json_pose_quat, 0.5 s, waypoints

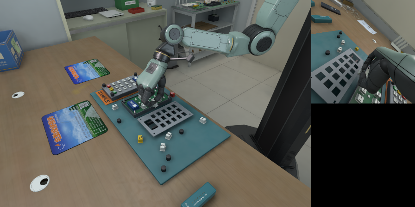R 623 122 60, 0 1 -100, 75 66 1, 1, tips 22 40 129, 25 68 131, 8 54 77, -13 50 68. Base. Camera 656 705 522, -6 -78 -62, -100 9 -2
{"arm": {"position": [0.623, 0.122, 0.060], "rotation": [0.001, -0.411, -0.912, -0.005], "gripper": 0.001, "thumb": [0.022, 0.040, 0.129], "index": [0.025, 0.068, 0.131], "middle": [0.008, 0.054, 0.077], "ring": [-0.013, 0.050, 0.068]}, "base": [0.000, 0.000, 0.000]}

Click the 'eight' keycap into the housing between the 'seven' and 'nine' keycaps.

{"arm": {"position": [0.636, 0.040, 0.050], "rotation": [0.000, -0.527, -0.850, -0.002], "gripper": 0.000, "thumb": [0.023, 0.045, 0.127], "index": [0.025, 0.065, 0.128], "ring": [-0.013, 0.051, 0.068]}}
